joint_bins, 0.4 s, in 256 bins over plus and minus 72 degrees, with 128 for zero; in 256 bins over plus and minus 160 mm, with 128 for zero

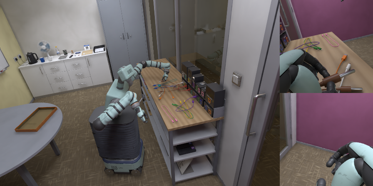R joints 137 129 -81 131 -153 129 -111, 426 -478 244, 52 6 -85, 10 -99 0, 15, tips 14 20 90, 14 59 92, 6 36 62. L joints 124 87 -127 66 -148 -114 -30, 513 383 103, -49 -35 -80, -43 90 -13, 3, tips 15 -26 91, 15 -46 93, 5 -38 53. Torso joints 95. Base. Camera 595 -1431 1013, -17 85 -49, 98 12 -13

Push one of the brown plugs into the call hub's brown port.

128 128 128 128 128 128 128 49 128 128 128 128 128 128 128 128 128 126 145 128 147 127 168 127 0 128 128 128 128 128 128 128 128 128 128 128 128 128
